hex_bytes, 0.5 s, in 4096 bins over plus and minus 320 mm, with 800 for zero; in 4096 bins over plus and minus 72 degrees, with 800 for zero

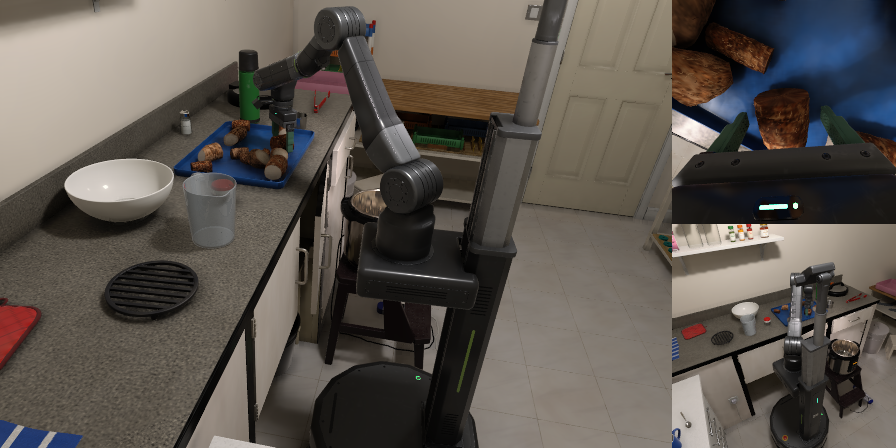R -143 622 1593, 0 100 0, -52 0 85, 94. Base. Camera 1640, 3 50 86, 100 -6 0

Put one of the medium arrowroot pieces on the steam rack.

8008008008008008002CA800800800
